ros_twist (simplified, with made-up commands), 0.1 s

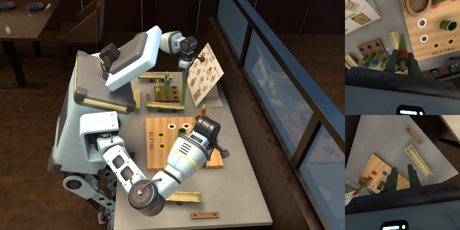R 431 -396 320, 14 11 -98, -68 -71 -18, 26. L 518 250 298, -1 -1 -100, -62 -79 1, 25. Base. Camera 86 -1098 1193, 20 74 -64, 97 -22 5

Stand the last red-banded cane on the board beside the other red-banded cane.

right_twist: {linear: {x: 0.000, y: 0.000, z: 0.000}, angular: {x: 0.00, y: 0.00, z: 0.00}}
right_gripper: {position: 0.026}
left_twist: {linear: {x: -0.016, y: -0.231, z: 0.001}, angular: {x: 0.00, y: 0.00, z: 0.00}}
left_gripper: {position: 0.000}
cmd_vel: {linear: {x: 0.000, y: 0.000}, angular: {z: 0.00}}
